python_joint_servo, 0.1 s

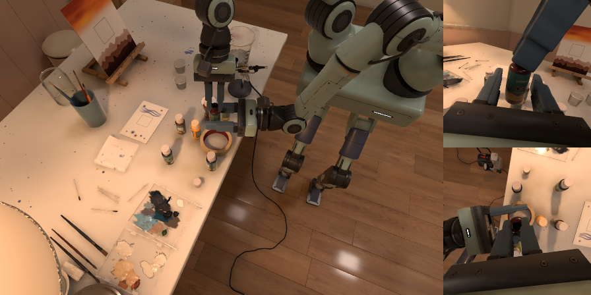R joints 41 -2 12 115 6 37 121, 305 -369 181, 32 12 -94, 35 -94 0, 17. L joints -57 71 -18 95 157 67 7, 311 -379 132, 35 -94 0, -94 -35 0, 49. Torso joints 274. Camera 708 -182 713, -47 -20 -86, -39 92 0
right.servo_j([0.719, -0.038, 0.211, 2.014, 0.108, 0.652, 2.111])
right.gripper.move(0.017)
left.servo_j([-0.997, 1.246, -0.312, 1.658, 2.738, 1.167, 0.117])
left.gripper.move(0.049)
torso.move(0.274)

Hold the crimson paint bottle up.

right.servo_j([0.720, -0.038, 0.211, 2.014, 0.108, 0.652, 2.110])
right.gripper.move(0.013)
left.servo_j([-0.998, 1.244, -0.313, 1.658, 2.736, 1.159, 0.120])
left.gripper.move(0.043)
